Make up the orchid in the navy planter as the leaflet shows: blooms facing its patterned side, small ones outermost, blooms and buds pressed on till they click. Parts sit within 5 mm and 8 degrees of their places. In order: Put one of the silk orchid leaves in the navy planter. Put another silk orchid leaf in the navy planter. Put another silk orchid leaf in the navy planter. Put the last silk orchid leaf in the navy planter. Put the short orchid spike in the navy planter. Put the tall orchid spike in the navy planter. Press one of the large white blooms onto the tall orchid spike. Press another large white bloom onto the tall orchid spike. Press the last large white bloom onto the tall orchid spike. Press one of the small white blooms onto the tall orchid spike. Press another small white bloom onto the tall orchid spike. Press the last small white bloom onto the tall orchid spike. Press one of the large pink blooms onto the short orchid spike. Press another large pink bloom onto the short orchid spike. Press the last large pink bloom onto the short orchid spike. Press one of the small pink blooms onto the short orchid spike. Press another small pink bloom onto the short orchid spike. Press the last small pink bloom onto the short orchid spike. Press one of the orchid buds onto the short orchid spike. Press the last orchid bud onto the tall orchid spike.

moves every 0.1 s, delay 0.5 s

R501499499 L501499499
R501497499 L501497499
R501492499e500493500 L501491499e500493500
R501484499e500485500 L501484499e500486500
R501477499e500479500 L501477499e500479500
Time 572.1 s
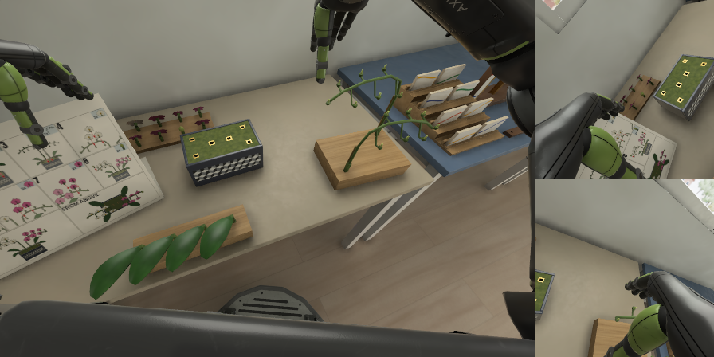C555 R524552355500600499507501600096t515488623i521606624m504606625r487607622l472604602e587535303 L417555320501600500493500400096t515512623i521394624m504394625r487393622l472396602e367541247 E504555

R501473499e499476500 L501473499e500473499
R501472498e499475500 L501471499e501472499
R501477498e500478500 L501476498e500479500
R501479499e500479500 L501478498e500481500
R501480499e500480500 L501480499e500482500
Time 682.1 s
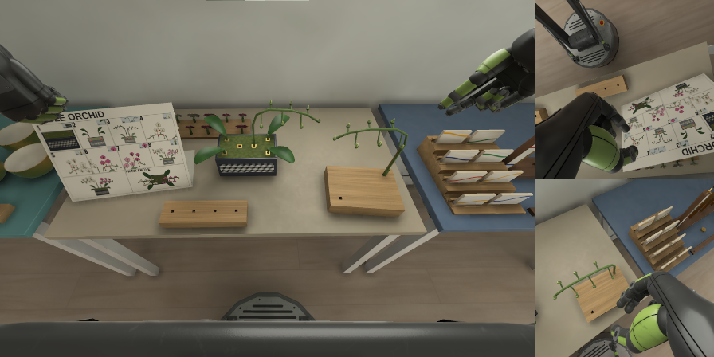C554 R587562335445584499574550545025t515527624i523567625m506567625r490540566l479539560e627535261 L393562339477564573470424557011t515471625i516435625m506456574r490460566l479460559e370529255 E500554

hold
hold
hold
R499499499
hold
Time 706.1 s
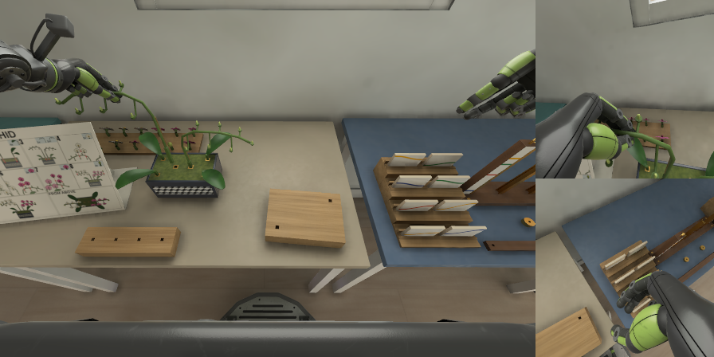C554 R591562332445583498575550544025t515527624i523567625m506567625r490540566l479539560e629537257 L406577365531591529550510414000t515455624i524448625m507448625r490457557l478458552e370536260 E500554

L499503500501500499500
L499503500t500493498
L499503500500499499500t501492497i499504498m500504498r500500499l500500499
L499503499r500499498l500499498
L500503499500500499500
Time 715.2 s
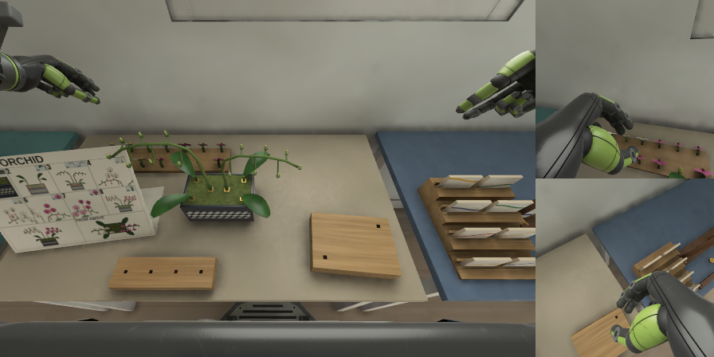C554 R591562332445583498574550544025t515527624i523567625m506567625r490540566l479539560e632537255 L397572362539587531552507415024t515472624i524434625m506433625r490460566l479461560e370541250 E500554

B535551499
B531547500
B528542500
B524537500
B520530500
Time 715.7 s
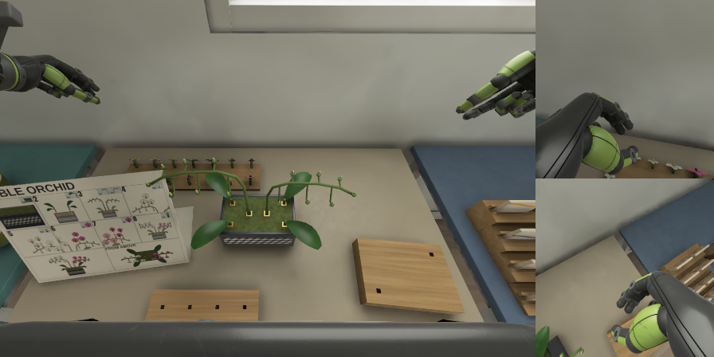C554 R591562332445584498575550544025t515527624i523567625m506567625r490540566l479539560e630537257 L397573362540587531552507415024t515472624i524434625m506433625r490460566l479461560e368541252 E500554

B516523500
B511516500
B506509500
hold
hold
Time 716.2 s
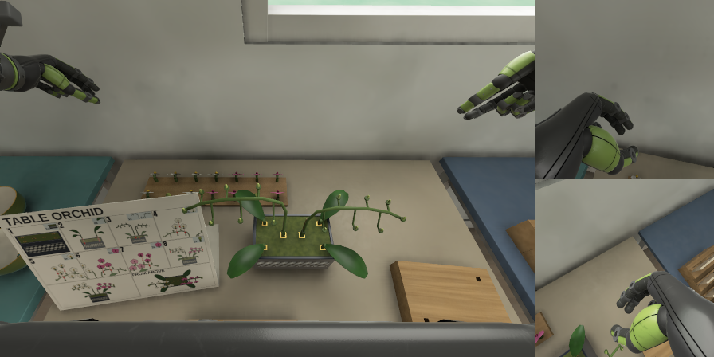C554 R591562332445584498575550544025t515527624i523567625m506567625r490540566l479539560e632537255 L397573361540586531552507415024t515472624i524434625m506433625r490460566l479461560e370541250 E500554

hold
hold
hold
L506504499t500496500i500504500m500504500
L516508497499499500500t500496499i500502499m500502499r500500499
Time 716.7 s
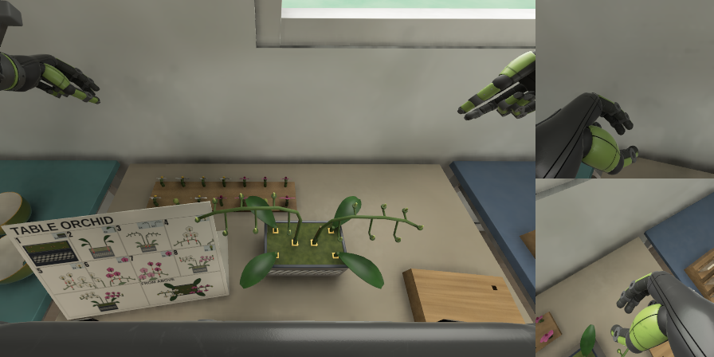C554 R591562332445584498575550544025t515527624i523567625m506567625r490540566l479539560e630537256 L397572361540586531552507415024t515472624i524434625m506433625r490460566l479461560e368541252 E500554

L528515495496491501500t500497500i500504500m500504500r499500500
L534521495493482501500t500497500i500502500m500501500
L533524496490474501500t500500501m500502501
L528524497488470500500t500497499m500501499
L525523497487469498500t499501500m500501500r501500500e527480548
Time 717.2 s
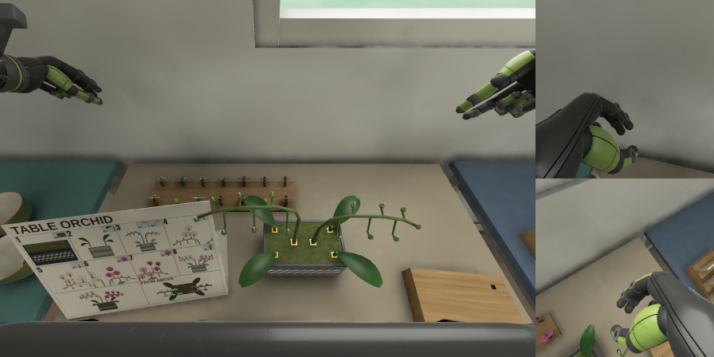C554 R591562332445583498575550544025t515527624i523567625m506567625r490540566l479539560e629537257 L398573362539587531552507415023t515472624i524434625m506434625r490460566l479461560e368541252 E500554

L524523497488469497500e531483547
L523523497488469496500
L523525496488469494500
L522525496489469493500
L521525497490469492500
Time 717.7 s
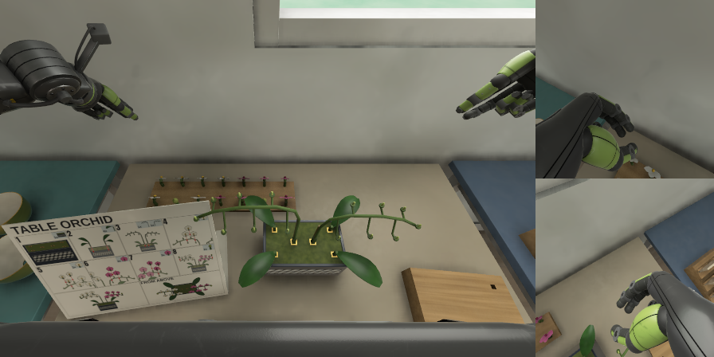C554 R591562332445583498575550544025t515527624i523567625m506567625r490540566l479539560e629537257 L414586360527592529581495442014t516467624i524438625m506438625r489460566l479461560e373535267 E500554

L520526497492470491500
L520527496493470489500
L518527495494469488500
L518527496495469488500
L518527496496470488500e510517509
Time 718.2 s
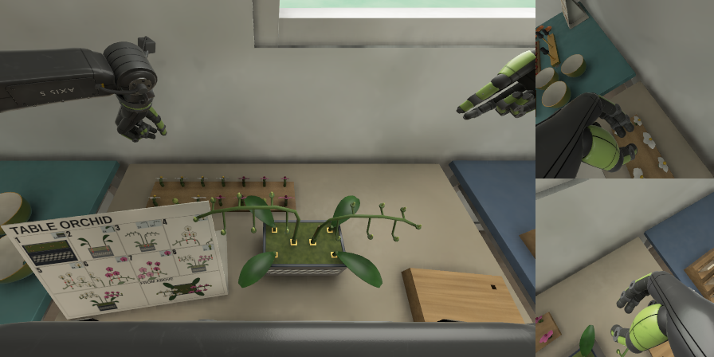C554 R591562332445583498575550544025t515527624i523567625m506567625r490540566l479539560e629537257 L426600358521595522598479498016t515469624i524438625m506438625r490460566l479461560e390532290 E500554

L518528495498470487500
L517528495500469487500
L517529494501469487500
L517529494502470487500
L517530495503471487500
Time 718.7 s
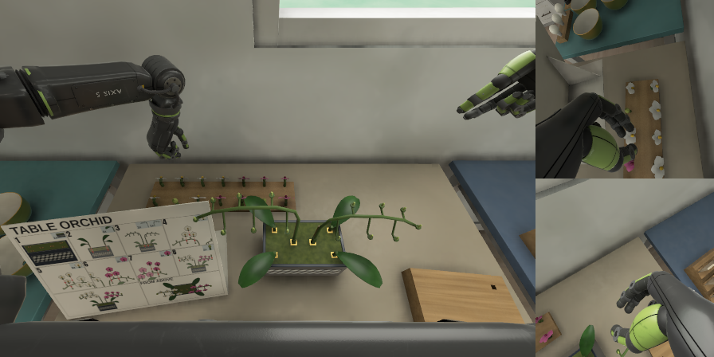C554 R591562332445583498575550544025t515527624i523567625m506567625r490540566l479539560e629537256 L438615357527593525577463553016t515469624i524438625m506438625r490460566l479461560e400541300 E500554

L518535496504474489500
L519538497504479492500
L516531500503489496500
L510521503
L504510502
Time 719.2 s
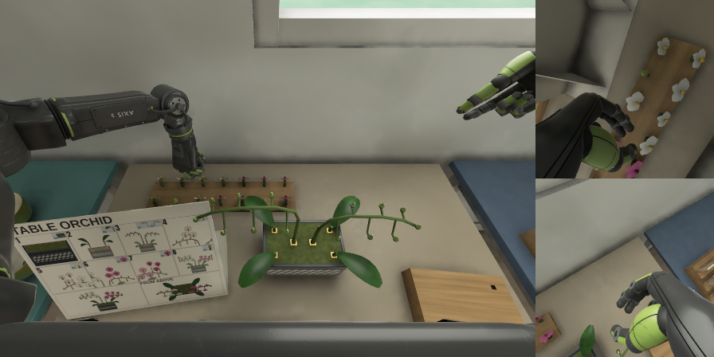C554 R591562332445583498574550544025t515527624i523567625m506567625r490540566l479539560e629537256 L448631355530586542527450583016t515469624i524438625m506438625r490460566l479461560e400551300 E500554

L500502500500500499500
hold
L499499499500500500500
hold
L500500499
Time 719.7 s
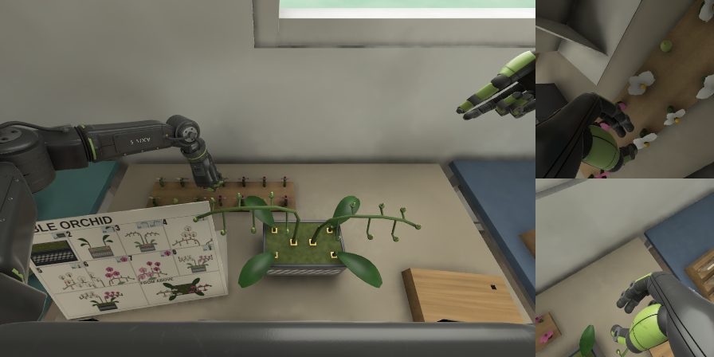C554 R591562332445583498574550544025t515527624i523567625m506567625r490540566l479539560e629537256 L455646356526581553501445584016t515469624i524438625m506438625r490460566l479461560e401562300 E500554

L502504500499499500500
L505508502
L506511504499499500500
L506513506
L504512506500499501500
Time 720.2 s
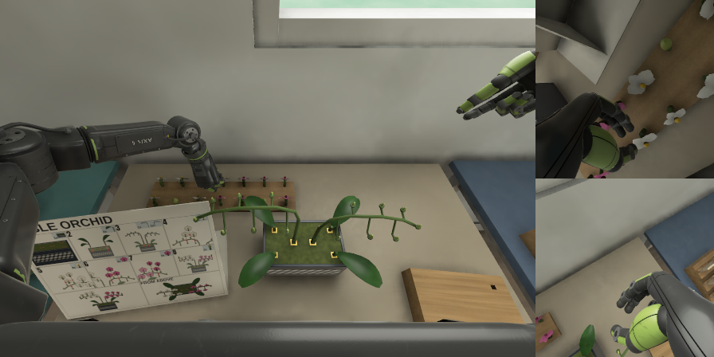C554 R591562332445583498574550544025t515527624i523567625m506567625r490540566l479539560e629537256 L456647356526581553501445584016t515469624i524438625m506438625r490460566l479461560e402563301 E500554

L502509505
L500504502
L500501500
hold
L499499499t500495500i500505500m500505500
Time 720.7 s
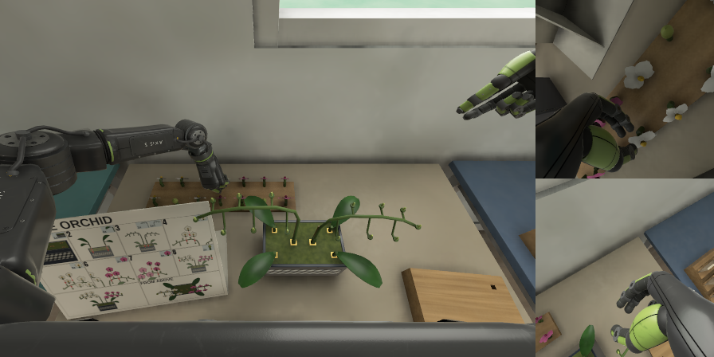C554 R591562332445583498574550544025t515527624i523567625m506567625r490540566l479539560e629537256 L458651358525582552499447585016t515469624i524438625m506438625r490460566l479461560e406566303 E500554

hold
Li500505500m500505500
Lt500496500i500505500m500505500
Lt500496500i500505500m500505500
Lt500496500i500505500m500505500
Li500504500m500504500
